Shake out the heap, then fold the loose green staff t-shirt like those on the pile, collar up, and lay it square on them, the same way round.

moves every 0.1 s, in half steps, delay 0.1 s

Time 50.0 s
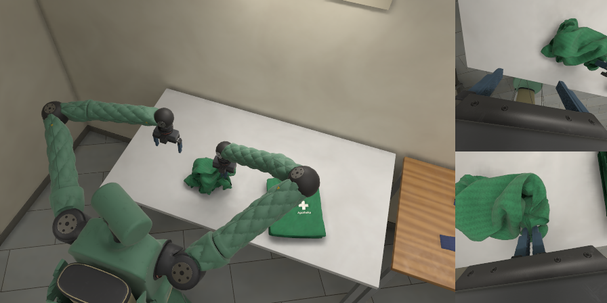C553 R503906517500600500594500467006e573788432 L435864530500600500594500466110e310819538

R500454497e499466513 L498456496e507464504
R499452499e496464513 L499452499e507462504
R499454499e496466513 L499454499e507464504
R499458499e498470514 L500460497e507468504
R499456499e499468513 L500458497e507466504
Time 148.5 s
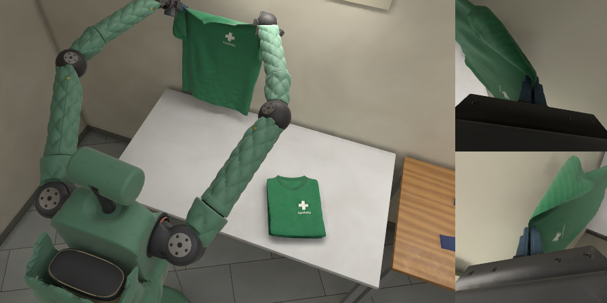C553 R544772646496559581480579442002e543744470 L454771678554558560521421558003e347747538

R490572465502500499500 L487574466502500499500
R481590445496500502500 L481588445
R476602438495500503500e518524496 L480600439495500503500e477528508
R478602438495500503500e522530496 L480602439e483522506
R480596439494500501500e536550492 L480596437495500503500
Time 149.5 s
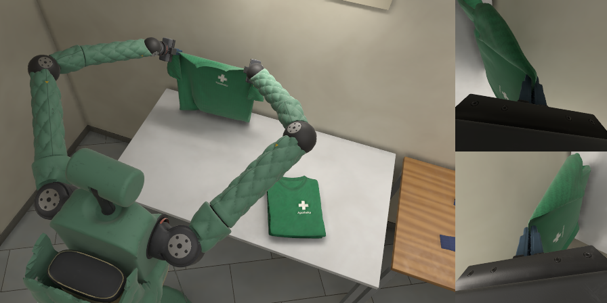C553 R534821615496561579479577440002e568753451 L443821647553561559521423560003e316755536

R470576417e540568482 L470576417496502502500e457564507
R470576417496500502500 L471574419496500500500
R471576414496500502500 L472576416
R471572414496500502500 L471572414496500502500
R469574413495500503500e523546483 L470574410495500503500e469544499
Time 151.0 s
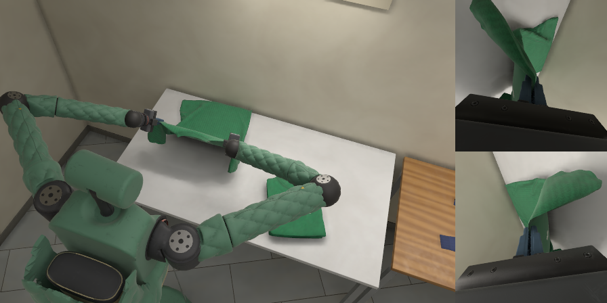C553 R510881550494568573476570433002e592791425 L420881582552568553524430567003e279793526

R473576422e502534499 L473578422e487554491
R474574424498500501500e503556488 L474574424498500501500e483566488
R479558441 L477558440
R488536459498500501500 L488534459498502501500
R490526469 L492528468
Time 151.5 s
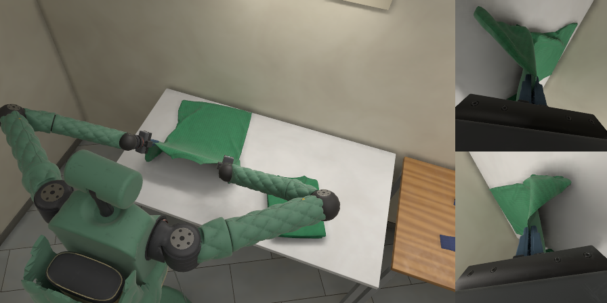C553 R504900531494569572476569432002e594807418 L413900564551568552524431568003e272807522

R488528470e498534496 L490528469
R488528468e501562478 L488526470e493540490
R488524470e501578464 L490522469e484556481
R493518475500500500500e499576461 L492518473e485558478
R494516477e496572462 L492516477499500498500e487556477
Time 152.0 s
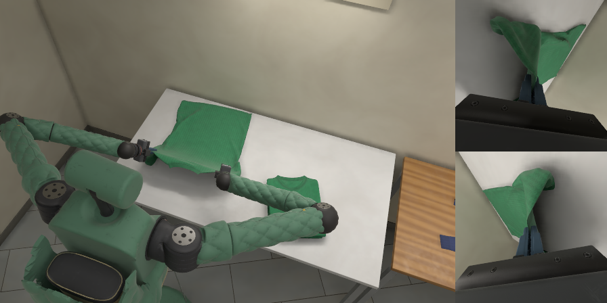C553 R501908524494570571476568431002e595820412 L411908556551569551525431568003e269816518

R494518477e493572461 L493516479e487556477
R492518477e491574460 L492518477e488558475
R493516479500500500500e487576458 L492516477500500500500e489558472
R493516479e484578455 L493516479e490560469
R492516477501500502500e481578454 L493516479500500500500e492556468
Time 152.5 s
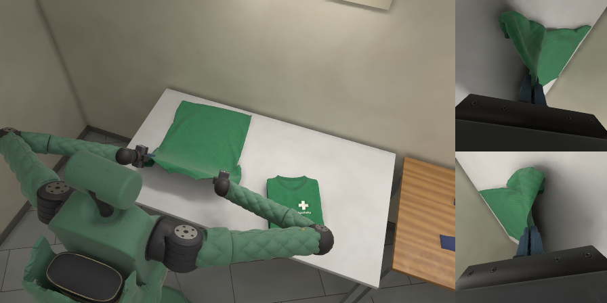C553 R499913518493570571476568431002e593840399 L409913551551569551524432569003e263831509

R492516477e477580451 L493516475e493558466
R494514477500500500500e473578451 L493514475e492558464
R494516477e468580449 L492516477500500500500e493560461
R492516477e463580449 L493516479e493558461
R492516477e458582447 L492516477e494558459
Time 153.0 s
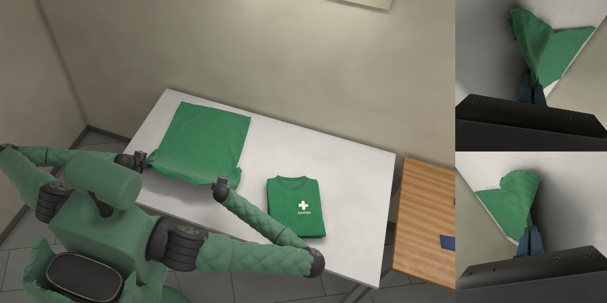C553 R497918513493570571475567430002e587860384 L407918545551570550525432569003e259846498

R494514478e453578447 L492514477e495556456
R492514477e447578447 L492514477e497556455
R491516476500500500500e439580444 L494516477498500501500e498558453
R490516474e430584440 L492516473e499560445
R491518471e417588435 L490516469e498562439
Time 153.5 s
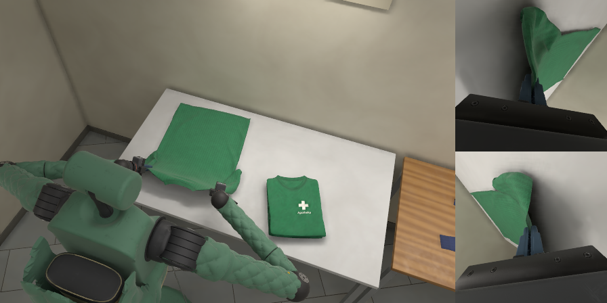C553 R494923506492571570476567430002e571885364 L404923538551571549525433570003e256863482

R490518469500502500500e407588433 L489518467e500562434
R490518469e400584436 L488518470e502560433
R490518469e395576439 L490518469e506558431
R489520467498500501500e386574438 L489518467498500501500e508558426
R486522460e362574429 L488522459e510562412
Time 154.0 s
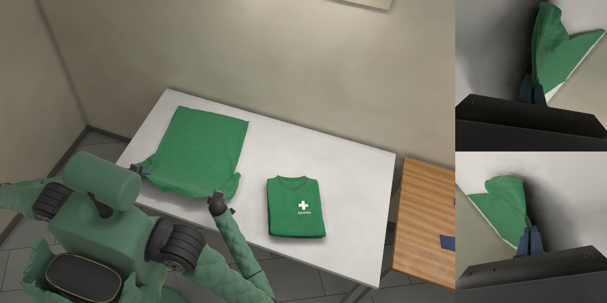C553 R491928498492571570475566429002e543907344 L401929530551571549525434570003e255879462

R482524451497502499500e344570424 L484524450498498501500e510562398
R482524447497502499500e337558428 L482524447498498501500e513560390
R482524447e345544435 L480524447e516554391
R484524450498500501500e362528445 L484522450498500501500e517546399
R488518464e399516463 L488516464e516532424
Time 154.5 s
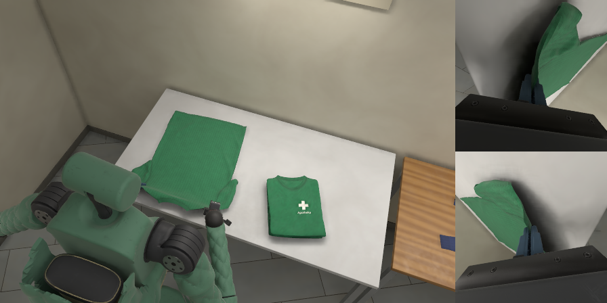C553 R486936484491573568475565428002e503920324 L396936516551572547525435572003e257893432

R496506482e455506488 L497508484499500503500e511514466
R501500497497502499500e489502501 L502502495
Re500502504
R499498498500500500500
hold
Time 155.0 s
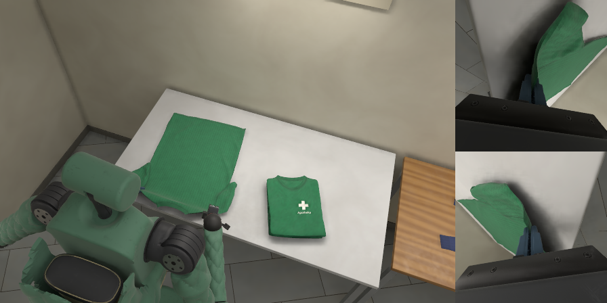C553 R486937482492573568474564428002e497920322 L396937515550573547526436572003e259894428

R500496496
L497494495
L497494493
L498494492e500504491
L498494492
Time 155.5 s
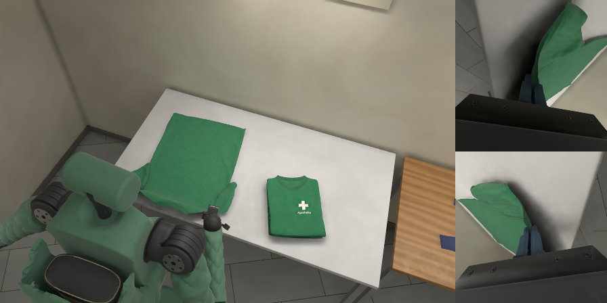C553 R486937482492573568474564428002e497920322 L395937513550573547526436572003e258894427

L498494492
hold
hold
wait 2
E503514
E510539
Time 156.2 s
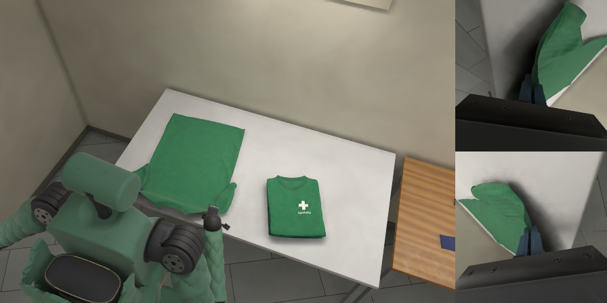C553 R486937482492573568474564428002e497921322 L395936513550573547526436572003e258894426

E516565
E519575
E516562
hold
hold
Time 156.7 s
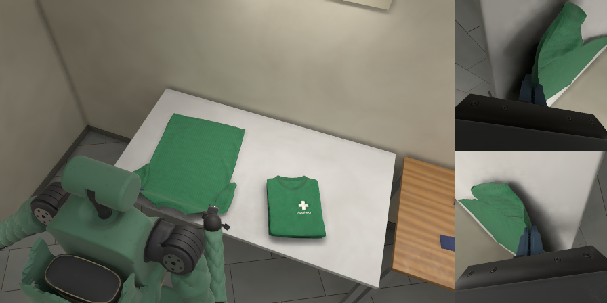C553 R486937482492573568474564428002e497921322 L395936513550573547526436572003e258894426

hold
hold
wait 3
R501498497500500500530 L499498498500500500530
hold
L501496497
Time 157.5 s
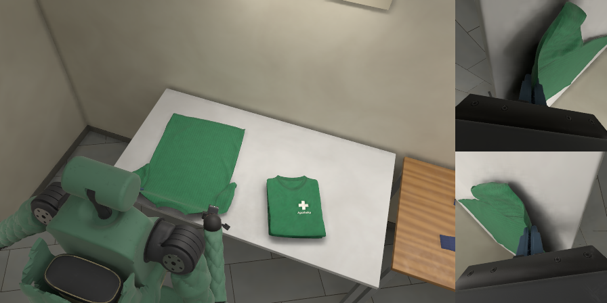C553 R486937482492573568474564428016e497921322 L395936513550573547526436572003e258894426

hold
hold
hold
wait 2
R502492489 L495492491
R503480471 L484480480
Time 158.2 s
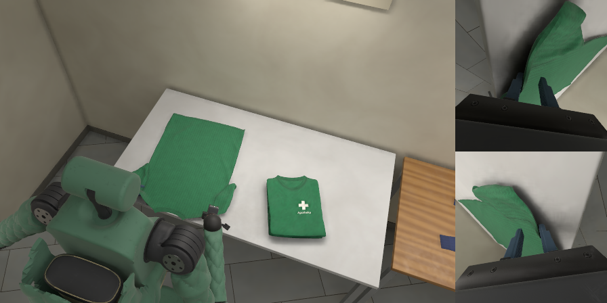C553 R486936482492573568474564428032e497920321 L395936513550573547526436572033e257894425

R504470463 L475470473501500502500e474474486
R510464462495498498500 L470464475498502505500e468466501
R514466469489494493500 L471464485496506512500
R519470481481488490500 L476468498493512522500
R522474490476486487500 L479474506492514526500
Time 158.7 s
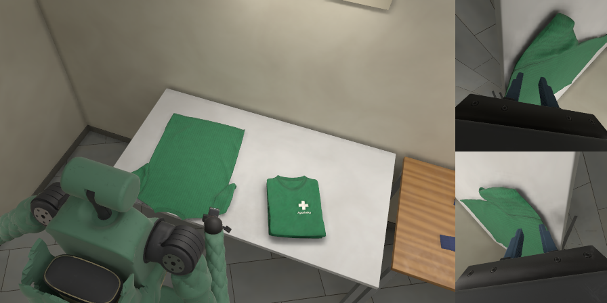C553 R487929474493576565477562425032e502917317 L388929508548576545530438572033e250886426

R523476494476486485500 L481476507490514527500
R521476493475486483500e558500560 L480474505490514527500
R520474491476486485500e553500564 L480474503491514529500
R520476491478486485500e555498563 L480476503490514527500
R519478493478486485500e567490567 L480478505490514527500
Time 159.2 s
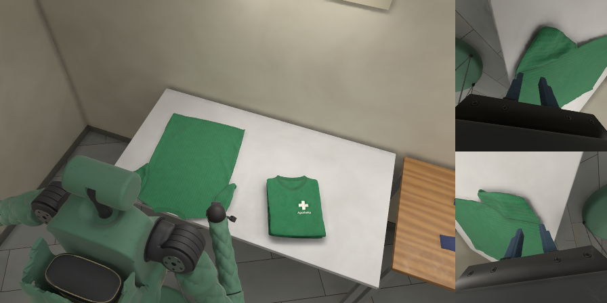C553 R494922472498590543498543410032e522916335 L382922510530590532556457571033e249877449

R520480495476486487500e588476573 L484480508490512527500
R520480497474486486500e600464579 L484482508491512529500
R520484497476486485500e596458578 L484482508490514527500
R520484497476486485500e589454576 L483482511490514527500
R520486497476486487500e576456575 L484486508492514526500
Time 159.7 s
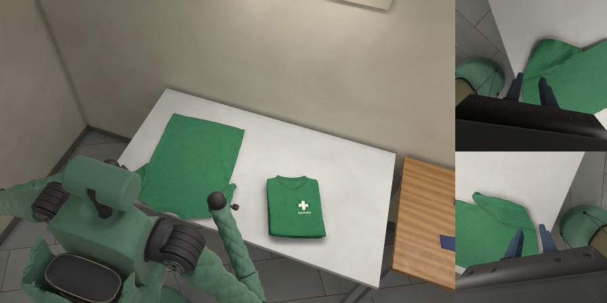C553 R499918471507597522515521403032e547907354 L377918513509597521573479566033e254876463

R520484497476486485500e570454577 L484486508491514529500
R519488500479484488500e564452566 L486488509492516524500
R518490502485480495500e559446553 L489488510493520515500
R517490505489474500500e563442539 L490490512494524508500
R515490507494470502500e560438532 L492490513494528502500
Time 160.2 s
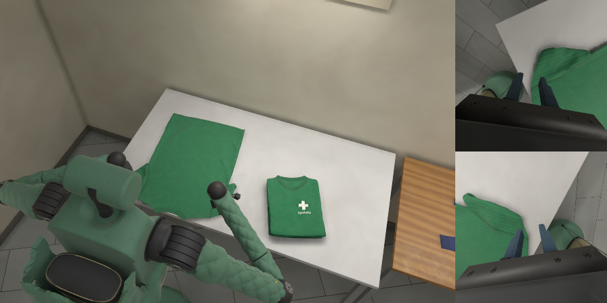C553 R504915472515599506532500405032e565892369 L373915516492599514585500553033e258875472

R515490514495470504500e557436528 L493490517494530500500
R516492515496470506500e552434526 L497490520494532500500
R517494517496470506500e547438525 L497492520495532498500
R520492520498468505500e539448524 L497492522495532498500
R519492523498468505500e524468519 L498492524496530499500
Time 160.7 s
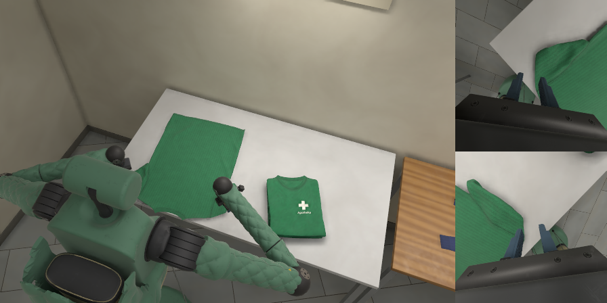C553 R508914476511599505555498417032e577878374 L372914521495599511596502529033e255869475

R519492523496470506500 L500494523494530500500
R518492526496470506500 L499494526494530500500
R518494527498470505500 L499494526495530498500
R519494529497468503500 L499492528495530498500
R521494529497468503500 L500494530494532500500
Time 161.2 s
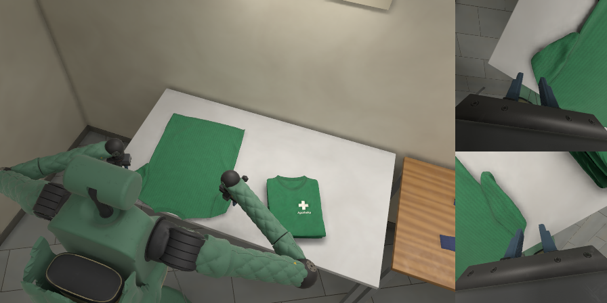C553 R513912483505600504577499437032e582871378 L371912529498600506600502500033e255864480

R520494531498470505500 L503494531494532500500
R520498533498470505500 L504496528496530499500
R517496530497472503500 L503496526496526499500
R513496519496480501500 L500496519497520499500
R508496510498488501500 L500496513499512498500
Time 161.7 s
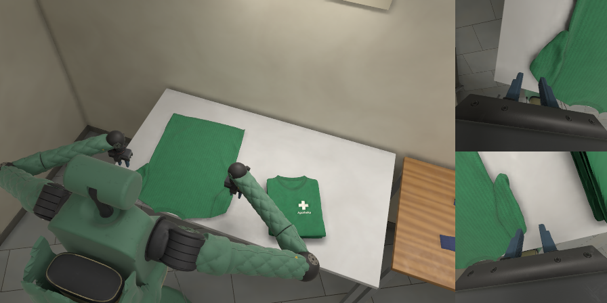C553 R519912493500600501593500463032e583867385 L372912538500600500595500470033e257862485

hold
R499498498
L501496496500500500500
hold
hold
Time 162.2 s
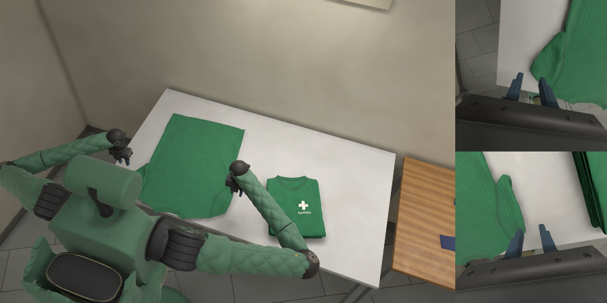C553 R519912494500600500594500466032e583867385 L372912539500600500594500466033e257861485

L500498500
R499496496
R497494492 L500498500
R496492489
hold
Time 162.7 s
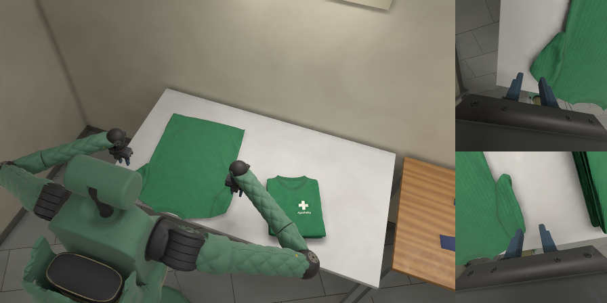C553 R519911493500600500594500466032e583867385 L372912539500600500594500467033e257862486

hold
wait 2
L501498496 B501500500
L500498494 B503500500
L499498492 B504500501
L499498490 B505499501
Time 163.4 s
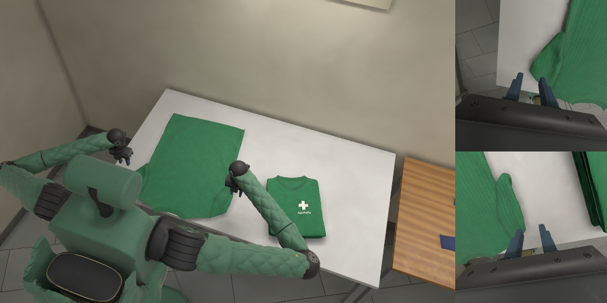C553 R519911493500600500594500466032e584866386 L372912539500600500594500467033e257862486

L499498485500502500500 B507499501
L498498482 B508500502
R501498497 L498498482 B509500503
L496498478e502508495 B511500503
L498496477e502508493 B512500503
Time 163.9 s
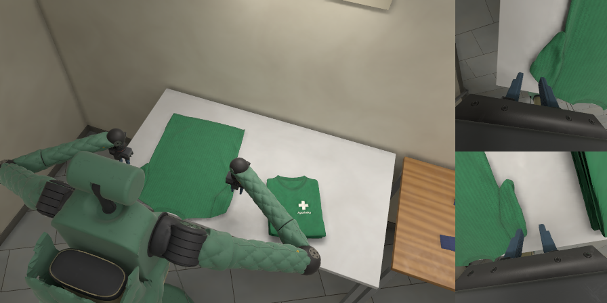C553 R520911498500600500594500467032e585866390 L372912539500600500594500466033e257861487

L498496475500502500500 B513500503
L497498473 B513499503
L497498472 B514499503
L499496471500502500500 B515500504
L496496470 B516500504
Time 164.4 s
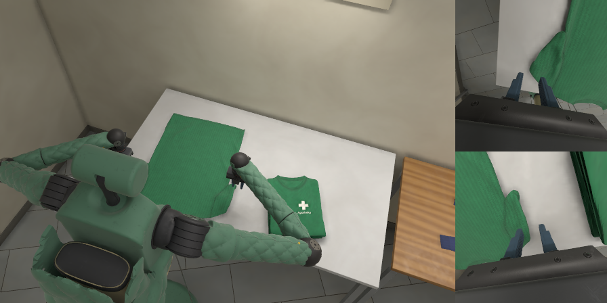C553 R521911506500600500595500468032e588866401 L372912539500600500594500467033e255859490

L494498470500502500500 B516499504
L496498468 B516499504
L498498467 B517500504
L498498467500502500500 B517500504
L497498470 B517500504
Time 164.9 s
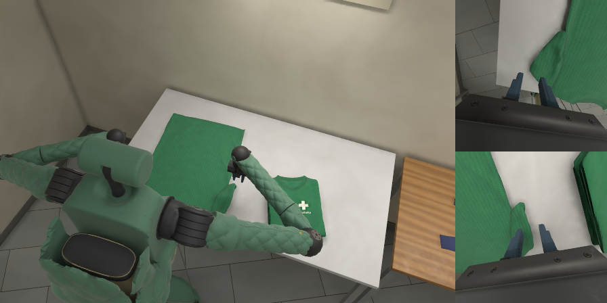C553 R522911516500600500595500470032e591866412 L372912538500600500594500467033e254857494

L496498468500502500500 B517500504
L496498468 B516499504
L497498471 B515499504
L497496470500502500500 B515500504
L496496472 B514500504
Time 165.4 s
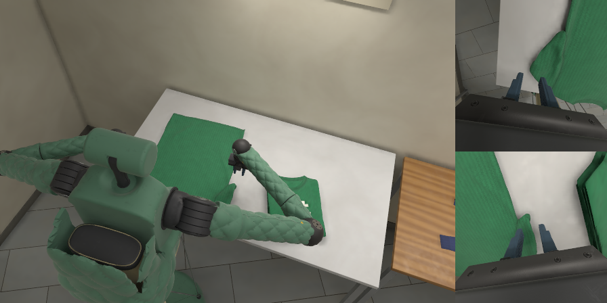C553 R523911527500600500596500471032e594866423 L372912538500600500594500467033e252854497

L496498474 B514499503
L499498475500502500500 B513500503
L500498477 B512500503
L498498480 B511500503
L498496480 B509500502
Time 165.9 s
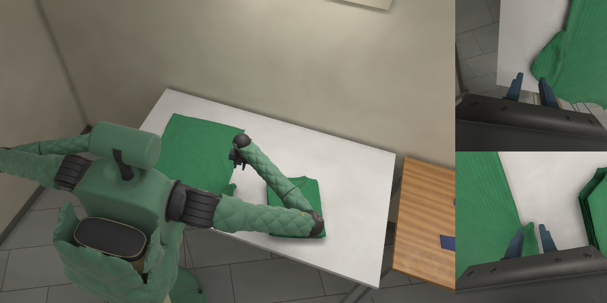C553 R524911535500600500596500472032e595866432 L372912538500600500594500467033e252852500

L497496482 B508500502
L498498484 B507499502
L499498488500502500500 B506499502
L500498492 B504500501
B503500500
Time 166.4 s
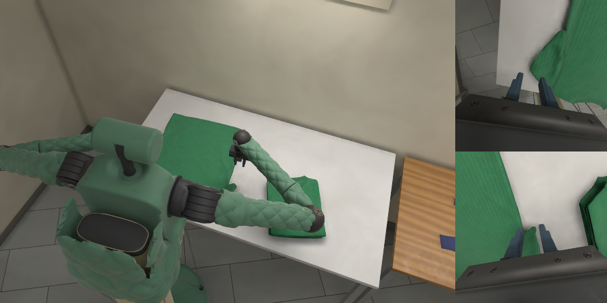C553 R524911539500600500596500473032e596866436 L372912538500600500594500466033e251851501

L499498496
hold
hold
hold
hold
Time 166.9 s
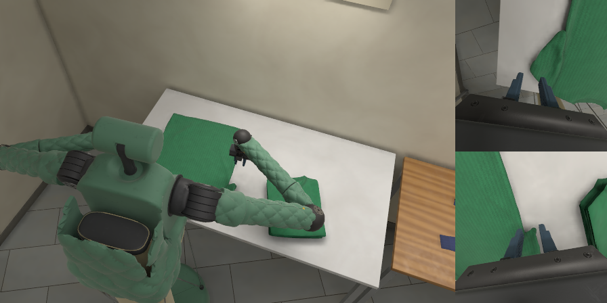C553 R524911540500600500596500473032e597866436 L372912538500600500594500466033e251851501

R485500514502500499505 L501500498500500500513
R468502534 L501502496
R453504553502500499500 L500504494500498500500
R444504566504500499500 L500506492
R436506568504500499500 L500506492
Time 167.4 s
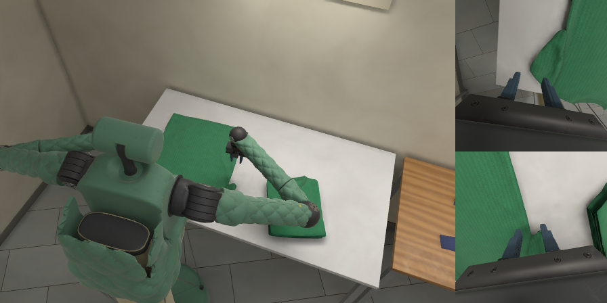C553 R516912548500600501596500473037e589873449 L372913538500600500594500467046e251852501

R436504568504500499500e442538581 L502504491
R437504570506500498500e440536581 L501504489500498500500
R438504569506500498500e441528579 L501506489
R437506570e439522579 L503506489
R438506567504500499500e440516575 L504504491500498500500
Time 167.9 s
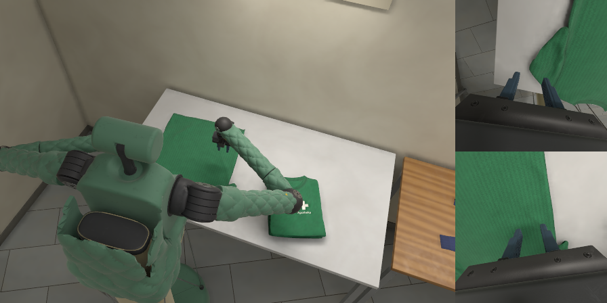C553 R499914568502600505596500473037e574881470 L372915536500600500595500468046e251853500

R437506570506500498500e438514574 L502506493
R440504567506500500500e438510569 L502504493
R437504570506500500500e435508570 L504504491
R440504569e435504570 L504504491502498499500
R438504567504498499500e432502569 L504506491
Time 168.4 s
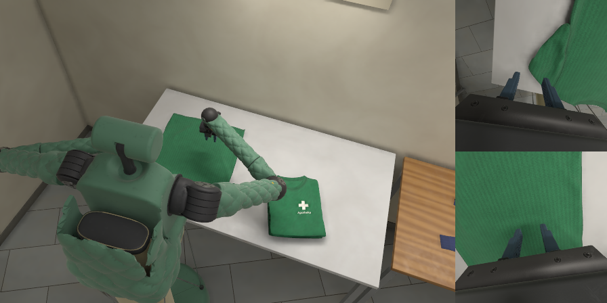C553 R481917588502600508596500473037e557883489 L372918534500600500595500469046e252854499

R438504567506498498500e431500565 L502506491500498500500
R438504567506500498500e429496564 L501506489
R440504569506500498500e429492564 L504504491
R438504567e426490562 L504504491501498502500
R438504569506500500500e424488561 L504506491
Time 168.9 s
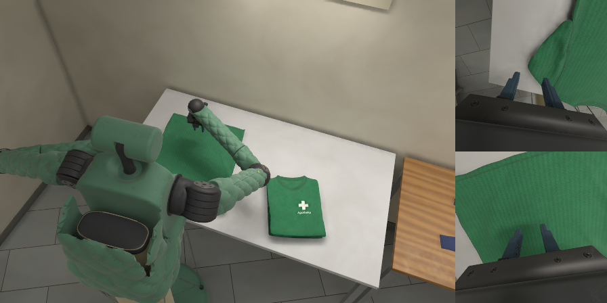C553 R466919606504599511596499474037e543882502 L373920533501600500595499470046e252855498

R438504569e423484557 L502506491
R440504567506500498500e418482556 L502504491
R440502567506500498500e418480554 L504504491500498500500
R438504567e413476553 L504506491
R440504567506500500500e411472552 L502506491500498500500
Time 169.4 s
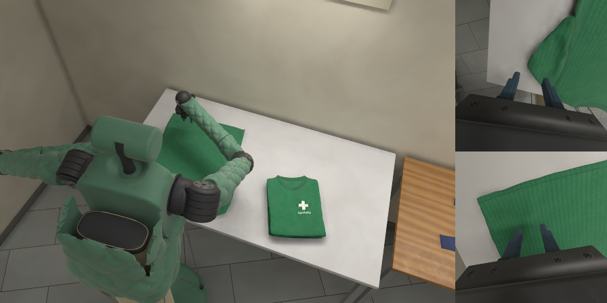C553 R448921625505599515596499474037e523878517 L373922531500600500596500472046e252857498

R440504567e408468549 L502504491
R438502569506500498500e398462552 L504504491
R440502567506500498500e397460548 L504506491500498500500
R453502553e413464537 L502504493
R470500533e434472525
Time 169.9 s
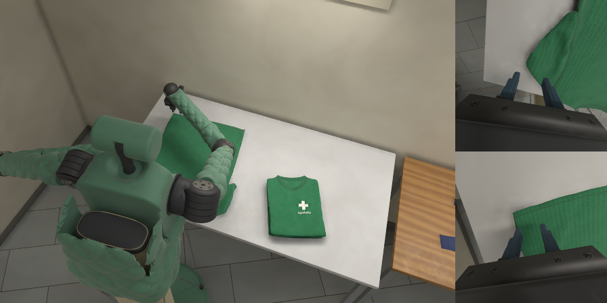C553 R430923646506598519596499473037e496868531 L373924529500600500596500473046e253858497

R488496516 L503498495
R499496502
hold
hold
R501496498502500499500
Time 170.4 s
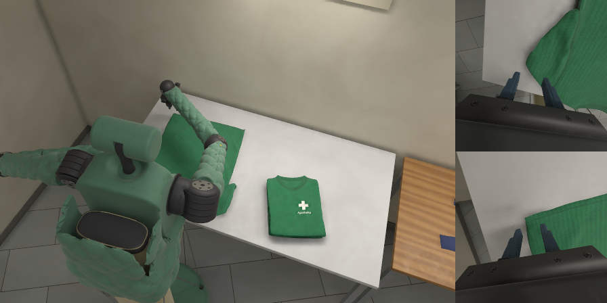C553 R427923650506598519596500473037e493867532 L373924529500600500596500473046e253859497

hold
L499498498
R501496496 L499498496
hold
hold
